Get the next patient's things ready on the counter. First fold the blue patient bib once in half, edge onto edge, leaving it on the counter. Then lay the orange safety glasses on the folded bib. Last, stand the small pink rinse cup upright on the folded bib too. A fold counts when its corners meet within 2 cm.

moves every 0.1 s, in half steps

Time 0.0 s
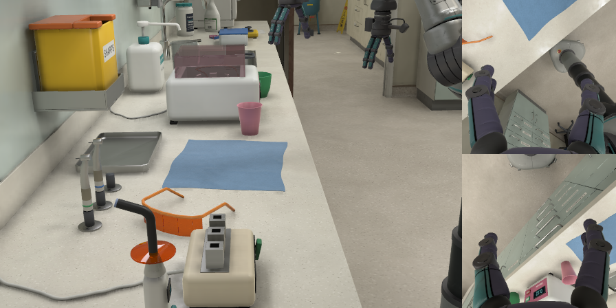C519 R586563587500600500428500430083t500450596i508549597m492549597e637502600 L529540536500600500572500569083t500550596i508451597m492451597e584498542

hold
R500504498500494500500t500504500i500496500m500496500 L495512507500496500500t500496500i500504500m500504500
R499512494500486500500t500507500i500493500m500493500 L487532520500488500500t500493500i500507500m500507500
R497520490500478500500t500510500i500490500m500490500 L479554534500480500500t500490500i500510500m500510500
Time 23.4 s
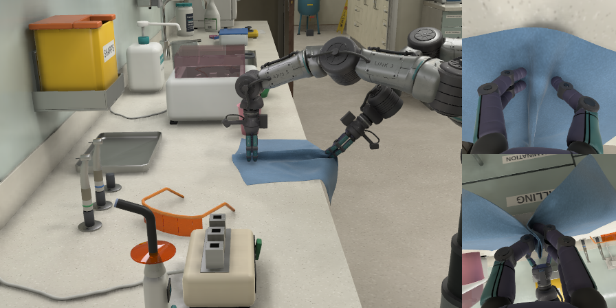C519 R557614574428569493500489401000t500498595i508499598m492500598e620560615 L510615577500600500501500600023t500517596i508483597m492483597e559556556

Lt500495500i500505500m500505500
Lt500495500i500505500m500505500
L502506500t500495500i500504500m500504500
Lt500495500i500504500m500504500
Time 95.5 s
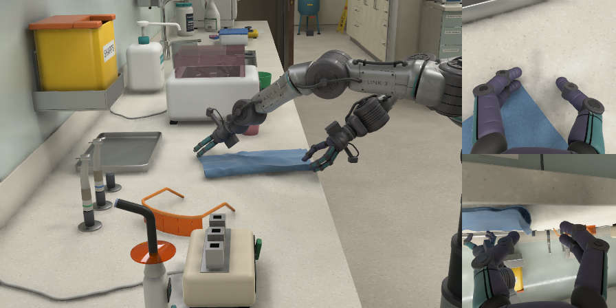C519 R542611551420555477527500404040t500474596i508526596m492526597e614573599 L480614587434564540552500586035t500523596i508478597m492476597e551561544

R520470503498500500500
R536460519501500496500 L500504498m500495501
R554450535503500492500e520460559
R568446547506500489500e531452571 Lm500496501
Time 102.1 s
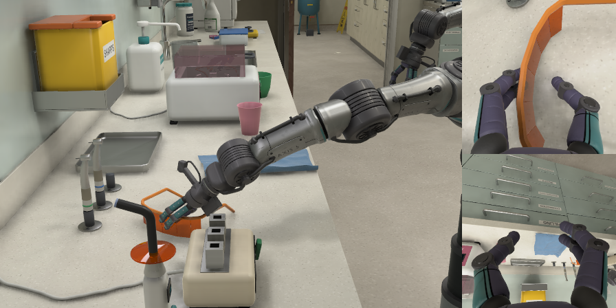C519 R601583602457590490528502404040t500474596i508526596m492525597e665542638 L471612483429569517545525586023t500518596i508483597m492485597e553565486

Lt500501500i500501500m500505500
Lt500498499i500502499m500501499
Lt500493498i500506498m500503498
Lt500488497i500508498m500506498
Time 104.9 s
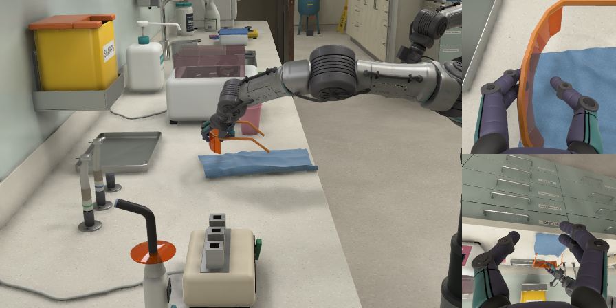C519 R601583602457590490528502404040t500474596i508526596m492525597e665542638 L488601567471569567596525515020t500517596i508485597m492487597e546553511

hold
hold
L500508500
L500524500
L500534498
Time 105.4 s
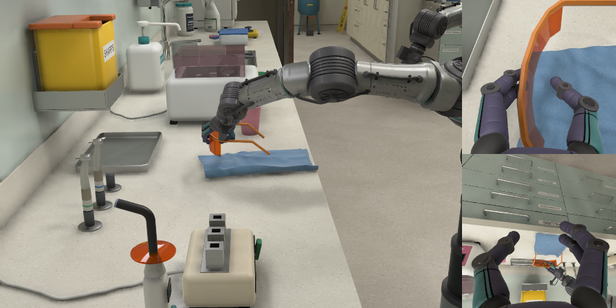C519 R601583602457590490528502404040t500474596i508526596m492525597e665542638 L488603567471569567596525515020t500517596i508485597m492487597e545555511

L500536498
L500536498
L500534500
L502524500
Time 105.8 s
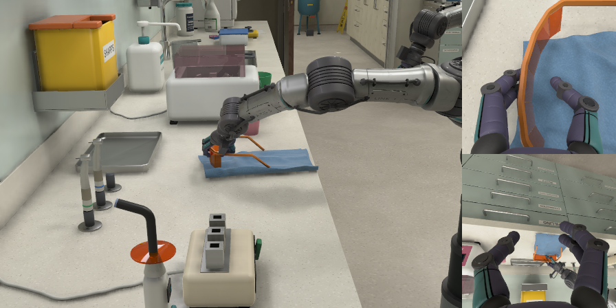C519 R601583602457590490528502404040t500474596i508526596m492525597e665542638 L488611567471569567596525515020t500517596i508485597m492487597e545559512

hold
hold
hold
Lt500495499i500504499m500504499
L500498500t500501500i500500501m500500501
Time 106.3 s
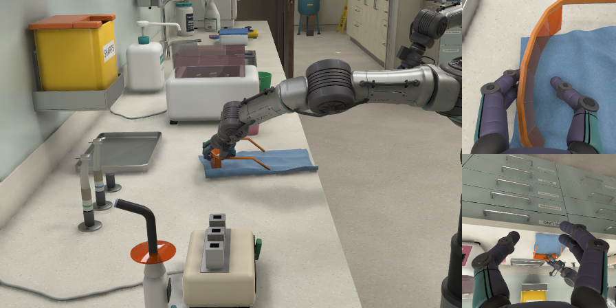C519 R601583602457590490528502404040t500474596i508526596m492525597e665542638 L488612566471569567596525515021t500517596i508484597m492487597e545560512

Li500499500m500499500
L500496500
L500494500t500500499i500499499m500499499
L500492500t500501500i500498500m500498500
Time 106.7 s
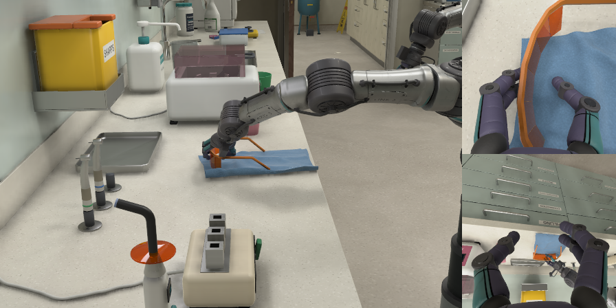C519 R601583602457590490528502404040t500474596i508526596m492525597e665542638 L488611567471569567596525515024t500519596i508483597m492485597e545560512

L500488500t500505500i500495500m500494500
L500480500t500509500i500492500m500490500
L502462502502498498500t500511500i500490500m500487500
L503442508t500512500i500488500m500487500
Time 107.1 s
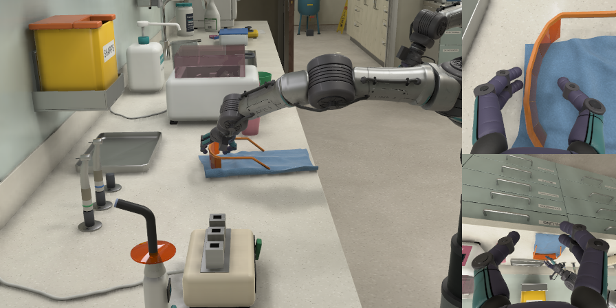C519 R601583602457590490528502404040t500474596i508526596m492525597e665542638 L488607567471569567596525516039t500527596i508476597m492477597e545557511

L506420515504496499500t500512500i500488500m500487500
L509408523506494499500t500512500i500488500m500488500
L517420551509492495500t500512500i500488500m500488500
L528446580511490493500t500510500i500488499m500488499
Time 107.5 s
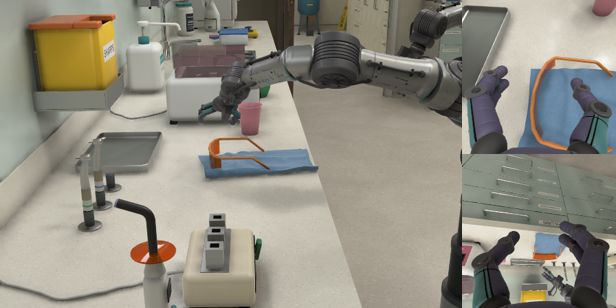C519 R601583602457590490528502404040t500474596i508526596m492525597e665542638 L491590573470566569595522521068t500541596i508462598m492462597e547546512

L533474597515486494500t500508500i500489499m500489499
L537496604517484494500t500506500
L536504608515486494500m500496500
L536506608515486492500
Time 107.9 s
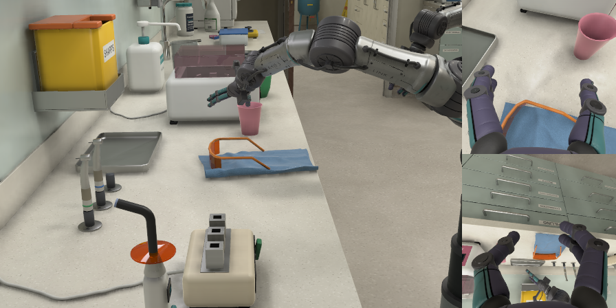C519 R601583602457590490528502404040t500474596i508526596m492525597e665542638 L498587595465560572593515533083t500550596i508451596m492451596e549542526

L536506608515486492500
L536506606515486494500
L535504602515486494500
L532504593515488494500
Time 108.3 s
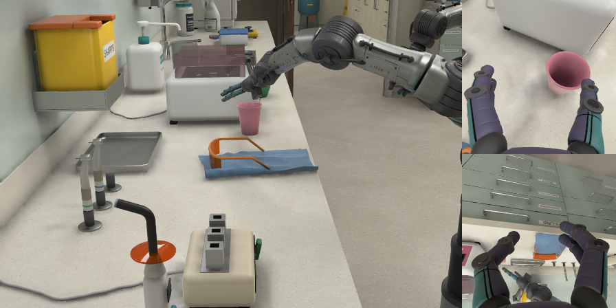C519 R601583602457590490528502404040t500474596i508526596m492525597e665542638 L505588617461554574590505543083t500550596i508451596m492451597e554545544

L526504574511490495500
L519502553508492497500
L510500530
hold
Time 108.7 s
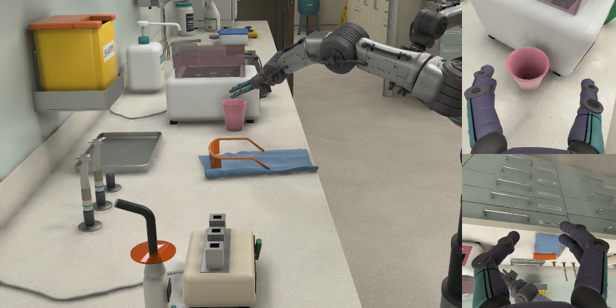C519 R601583602457590490528502404040t500474596i508526596m492525597e665542638 L510588630458550575587500549083t500550596i508451596m492451597e559549554

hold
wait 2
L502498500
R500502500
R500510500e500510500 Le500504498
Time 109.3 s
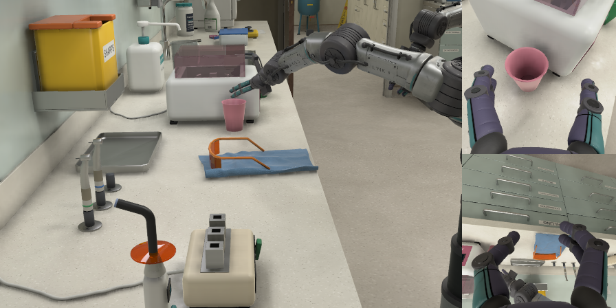C519 R601583602457590490528502404040t500474596i508526596m492525597e665542638 L510588630458550576587500548083t500550596i508451596m492451597e559549555

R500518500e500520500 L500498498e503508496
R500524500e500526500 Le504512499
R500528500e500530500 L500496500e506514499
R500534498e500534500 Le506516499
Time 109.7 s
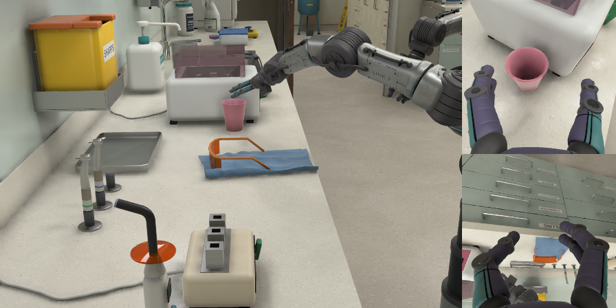C519 R601588602457590490528502404040t500474596i508526596m492525597e665548638 L510588630458550576587500548083t500550596i508451596m492451597e560552554

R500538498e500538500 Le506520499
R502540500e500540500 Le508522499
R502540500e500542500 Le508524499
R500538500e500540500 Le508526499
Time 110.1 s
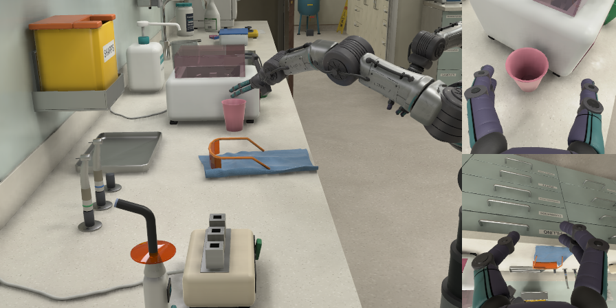C519 R601597602457590490528502404040t500474596i508526596m492525597e665556638 L510588630458550575587500548083t500550596i508451596m492451597e561556554

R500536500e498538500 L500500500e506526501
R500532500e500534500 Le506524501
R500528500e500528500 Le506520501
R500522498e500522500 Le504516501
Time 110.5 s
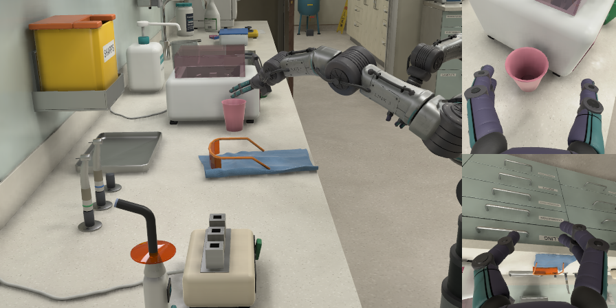C519 R601604602457590490528502404040t500474596i508526596m492525597e665564638 L510588630458550576587500548083t500550596i508451596m492451597e563562554

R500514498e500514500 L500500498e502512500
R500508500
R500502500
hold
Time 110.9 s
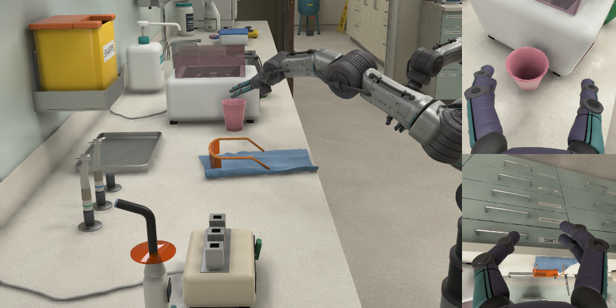C519 R601606602457590490528502404040t500474596i508526596m492525597e665565638 L510588629458550576587500548083t500550596i508451596m492451597e563563554

hold
L498510502507496505500
L496518503515492510500
L494524503519488513500
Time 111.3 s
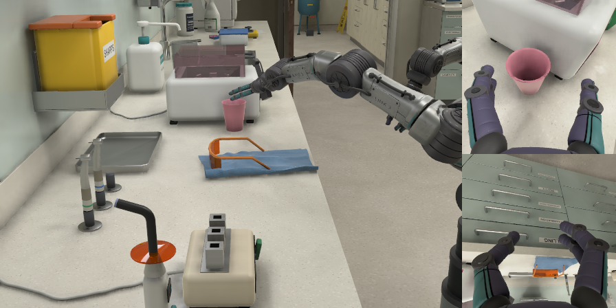C519 R601606602457590490528502404040t500474596i508526596m492525597e665565638 L509591630453543577586501552083t500550596i508451596m492451597e563563554

L491530505520486515500
L491532505522486515500
L489532507524486515500
L487532510524488517500
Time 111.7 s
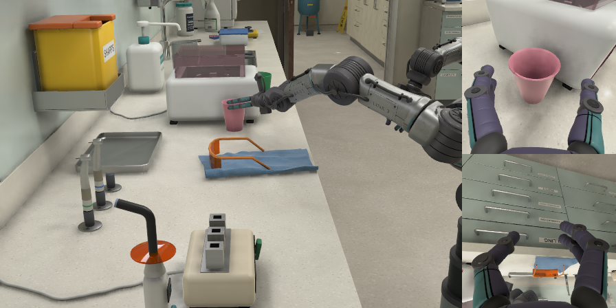C519 R601606602457590490528502404040t500474596i508526596m492525597e665565638 L507597631441524577580501561083t500550596i508451596m492451597e562567555

L484532514520488517500
L481526518515490512500
L481520522509494507500
L481514520508496503500
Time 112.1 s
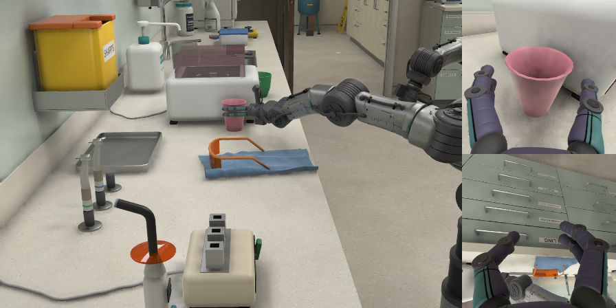C519 R601606602457590490528502404040t500474596i508526596m492525597e665565638 L503602636435512575576500565083t500550596i508451596m492451597e562580560

L488508515
L495504507502500502500
hold
hold
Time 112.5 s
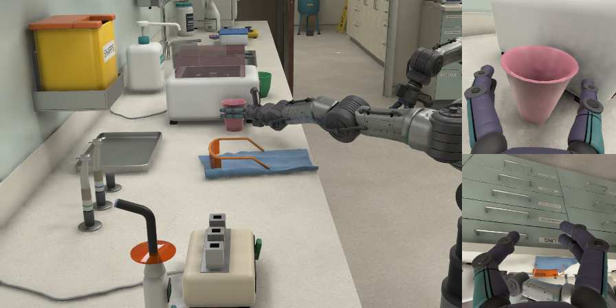C519 R601606602457590490528502404040t500474596i508526596m492525597e665565638 L501603637435510575576500565083t500550596i508451596m492451597e564590562

hold
Lt500496500i500504500m500504500
Lt500495500i500506500m500505500
hold
Lt500496500i500505500m500504500
Lt500496500i500505500m500504500
Li500505500m500504500
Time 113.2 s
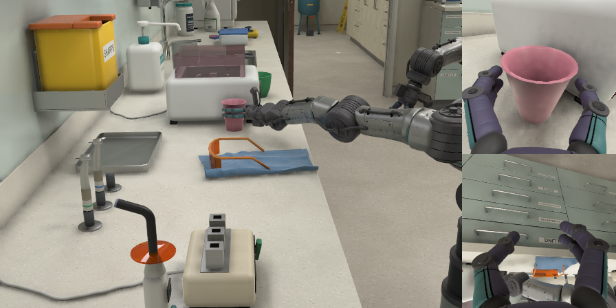C519 R601606602457590490528502404040t500474596i508526596m492525597e665565638 L501603637435510575576500566071t500542597i508460597m492459597e564590562

Lt500497500i500505500m500504500
Lt500497500i500505500m500504500
Li500505500m500504500
Lt500497500i500505500m500504500
Lt500497499i500505500m500504499
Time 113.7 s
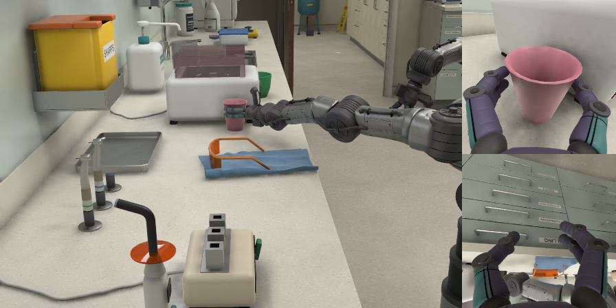C519 R601606602457590490528502404040t500474596i508526596m492525597e665565638 L501603637435510575576500566062t500539597i508466597m492464597e564590562

Lt500497499i500505500m500504500
Lt500498500i500505500m500505500
Lt500502500i500501500m500506500
hold
